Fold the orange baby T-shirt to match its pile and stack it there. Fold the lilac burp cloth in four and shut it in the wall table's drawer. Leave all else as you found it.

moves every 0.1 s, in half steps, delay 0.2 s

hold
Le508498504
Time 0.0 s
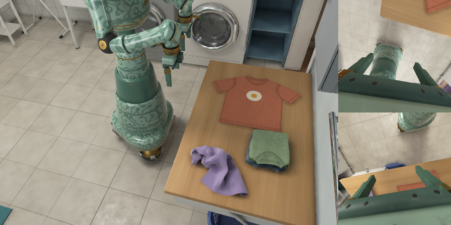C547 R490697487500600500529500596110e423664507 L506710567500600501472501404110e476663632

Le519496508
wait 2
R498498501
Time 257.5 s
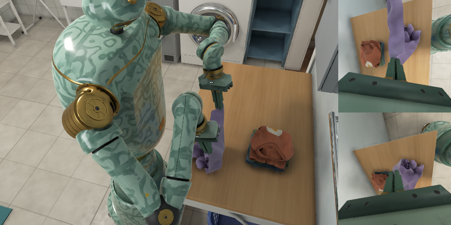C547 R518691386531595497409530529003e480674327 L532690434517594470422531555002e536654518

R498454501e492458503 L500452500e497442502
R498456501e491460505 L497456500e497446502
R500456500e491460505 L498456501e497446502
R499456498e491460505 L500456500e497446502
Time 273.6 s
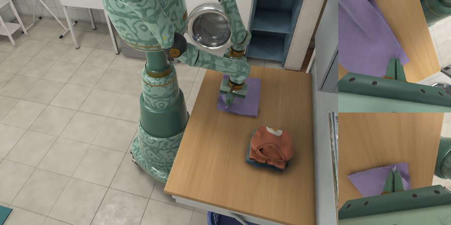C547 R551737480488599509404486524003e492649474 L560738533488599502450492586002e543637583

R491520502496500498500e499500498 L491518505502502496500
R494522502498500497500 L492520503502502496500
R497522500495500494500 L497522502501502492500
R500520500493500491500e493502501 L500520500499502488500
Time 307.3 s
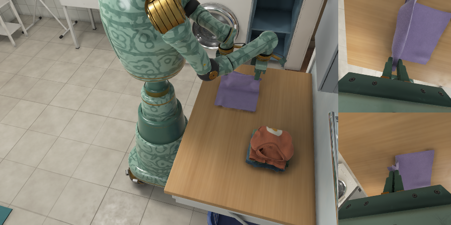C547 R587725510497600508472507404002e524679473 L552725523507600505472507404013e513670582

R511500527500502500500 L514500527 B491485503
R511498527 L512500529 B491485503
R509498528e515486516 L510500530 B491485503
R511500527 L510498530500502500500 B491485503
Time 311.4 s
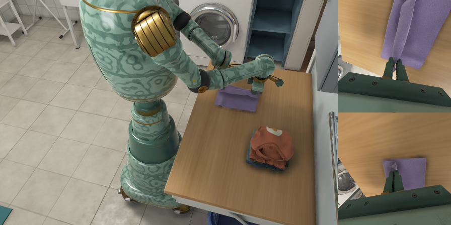C547 R583735495503595530473530408002e512678454 L547736508513595527473530408010e501671552

R497510492 L497508492
R499502496502500499500
hold
L500498500
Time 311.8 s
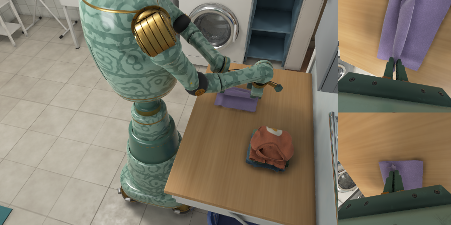C547 R582738493504594533473533409002e511679453 L547738506514595529473532409008e501671549

hold
hold
R499504498 L499504496502500499500
R498508497502500499500 L497508492504500499500
R497512492 L496512488
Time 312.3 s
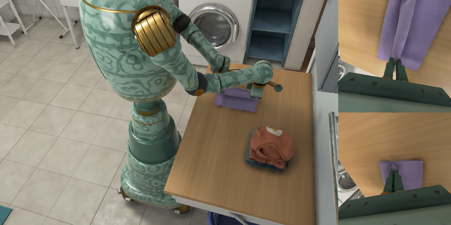C547 R582738493504594533473533409002e511680453 L547738506514594530473533409008e501671548

R495512491504500499500 L496512488504500499500
R497512492 L496512488
R498510494 L497510492502500499500
R499506496502500499500 L498506494502500499500
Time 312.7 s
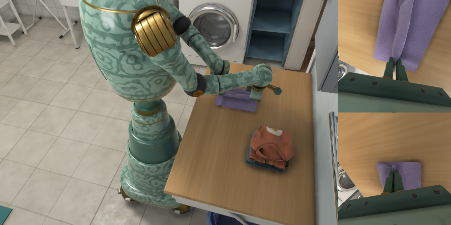C547 R582741492505594535473535410002e509680453 L546741503515593533474536410008e500671544

hold
hold
hold
hold
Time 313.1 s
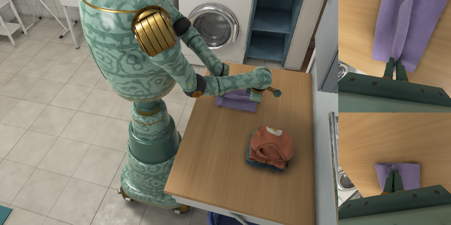C547 R582742491505593536474536410002e509681452 L546742502515593533474536411008e500671542

R497496492497500502514 L498496494496500501513
R493494485494500502529 L495494486492500503526
R492494481492500503500 L494496482491500505500
R492496481492500503517 L492496481491500502515
R494496479490500503500 L494496482491500502500
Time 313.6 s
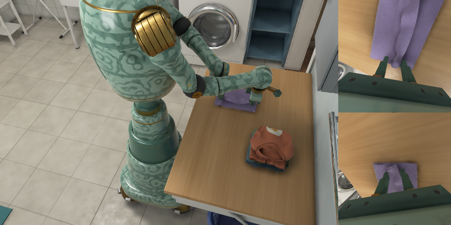C547 R581741489504595532473532409031e509681451 L545741500513595529473532409034e500671543

R494498482490500503511 L495496484490500503510
R494498482490500503500 L494498482488502504500
R494498482488500504500 L492498481488500504500
R494498482488500504500 L492498481490500503500
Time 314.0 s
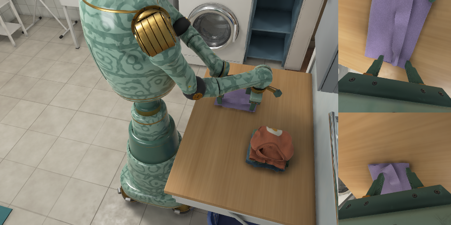C547 R580740485502597526472525407059e509681449 L544740496512597522472524407059e500671543

R494496482490500503500 L495496481490500503500
R494494482490500503500 L495494481490500503500
R494490482490500503500 L495490484490500503500
R495486484490500503500 L493486485490500503500
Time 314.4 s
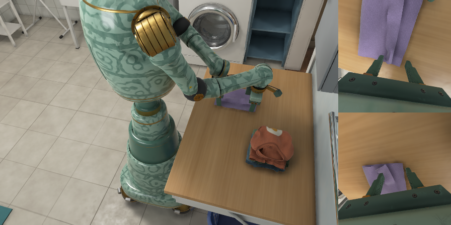C547 R578740481500598517472517406059e509682448 L543740492509598515472517406059e499672543

R493482485491500505500 L493482485490500503500
R495478486491500505500 L496478485490500503500
R496480488492498503500 L497480487491500502500
R498488491494500502500 L497488492
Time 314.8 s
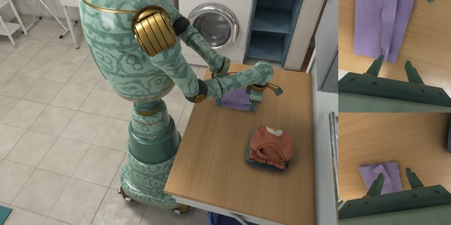C547 R577736477497599511471509405059e510682445 L542736489507599507472509405059e499672545

hold
R500498500500500500500
hold
R499496498 L500498500
R494480489498496494500 L499492506e506496511
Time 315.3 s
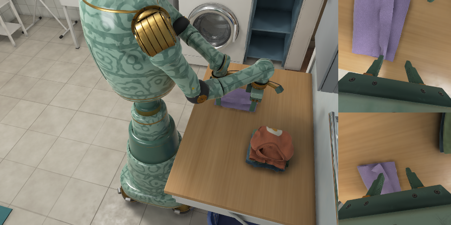C547 R577735476497600508471507404059e511682445 L542735488507600505471507404059e499672545

R488464479496494488500 L498488514498498501497
R485454474496492485500 L495484519
R481448472498492484500 L494482522500498500497
R478448469495490481500 L496480524
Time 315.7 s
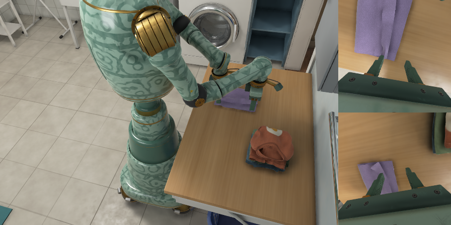C547 R575728473504600506475507403059e507684439 L541733490507600504472506404056e500672549

R477454464494490479497 L496480528500498500497
R475468461496486478500 L496476531498498501500
R473480458496482475500 L496474534498498501497
R471490456496478475500e430510453 L496474534
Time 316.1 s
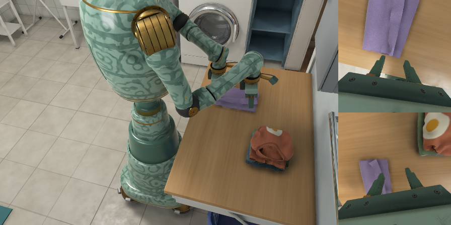C547 R571719465519598504484507402056e499687430 L541728496507600504473506404051e499672555

R471492456498476474500e425506452 L494472535498498501497
R471494459498476474500 L495472532
R471496459496478475500 L496474534500498500500
R473496462497480477500 L496476531499498498500
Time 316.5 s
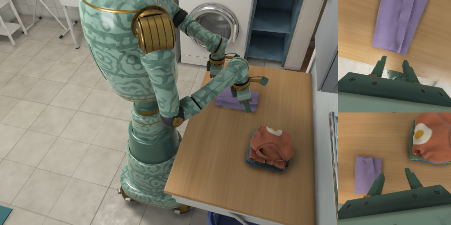C547 R565717456536593507502507400056e484688420 L539722503506600503474504403045e498671563

R477496467498480478500 L495478529498498501496
R478498472497482480500 L495480526498498501500
R480498475497484482500 L497482522
R483498478499486486500 L498484520
